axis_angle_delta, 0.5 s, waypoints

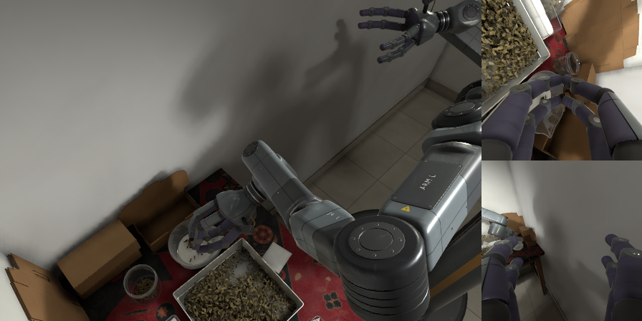R 462 -92 365, 58 80 -15, 81 -58 1, 151, tips 22 -87 176, 22 87 176, -22 87 176, -22 -87 176. L 398 650 127, 21 82 -53, 46 39 79, 0, tips 22 8 175, 22 -8 176, -22 -10 177, -22 10 177. Camera 40 822 965, 45 -40 -80, -67 -74 0

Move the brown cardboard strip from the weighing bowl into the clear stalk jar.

right position: 0.0 0.0 0.0
left position: 1.2 7.0 2.1; rotation: 0.03 0.80 -0.60 31.2; gripper: 0.0; thumb: 0.0 -0.3 -0.1; index: 0.0 0.4 -0.2; middle: 0.0 0.7 -0.3; ring: 0.0 -0.8 -0.3
